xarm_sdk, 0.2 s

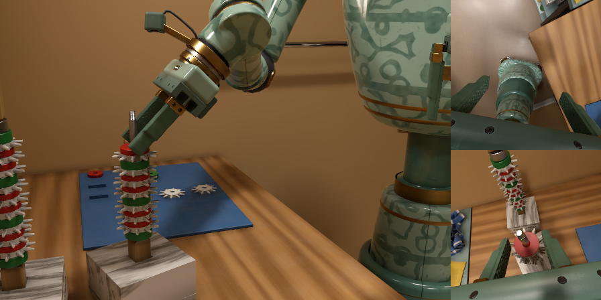R 451 -429 238, 42 -56 -71, -80 -60 0, 49. L 349 4 282, 0 0 -100, -1 -100 0, 110. Base. Camera 977 -145 393, -92 -28 -28, -29 96 1
right.set_servo_cartesian([450.9, -428.8, 238.0, -179.6, -44.7, -53.5])
right.set_gripper_position(381)
left.set_servo_cartesian([349.0, 4.2, 281.9, -179.9, 0.0, -0.5])
left.set_gripper_position(850)
base.move(0.0, 0.0, 0.0)

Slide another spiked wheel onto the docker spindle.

right.set_servo_cartesian([444.8, -421.5, 241.0, -179.6, -44.7, -53.4])
left.set_servo_cartesian([348.8, 4.2, 282.0, -179.9, 0.0, -0.5])
base.move(-0.1, 0.0, 0.0)
